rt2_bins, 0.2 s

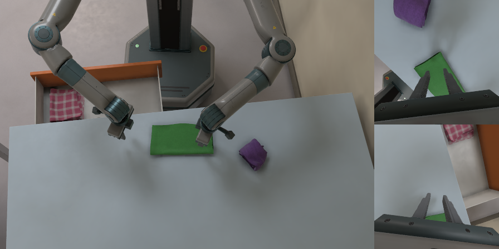R 679 -147 876, -4 0 -100, -94 35 3, 40. L 697 170 878, -2 -5 -100, 93 -37 0, 44. Base. Camera 1205 67 2430, -34 2 -94, -3 100 3

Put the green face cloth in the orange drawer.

0 150 168 126 128 129 159 169 141 132 126 133 130 160 167 128 128 128
